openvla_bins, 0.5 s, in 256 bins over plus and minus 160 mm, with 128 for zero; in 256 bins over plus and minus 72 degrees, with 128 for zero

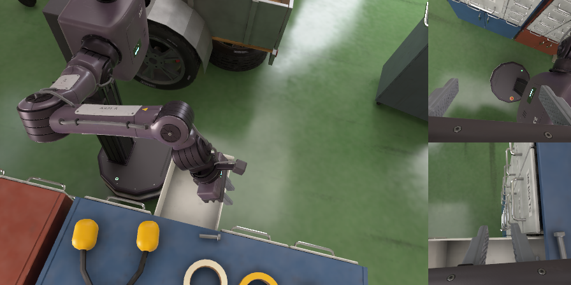R 38 135 796, 41 55 73, -15 83 -54, 30. L -80 -413 796, -13 72 68, -99 -3 -16, 110. Camera 2080, 9 -47 -88

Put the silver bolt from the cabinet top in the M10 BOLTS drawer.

88 181 80 135 127 129 69 128 128 128 128 128 128 255
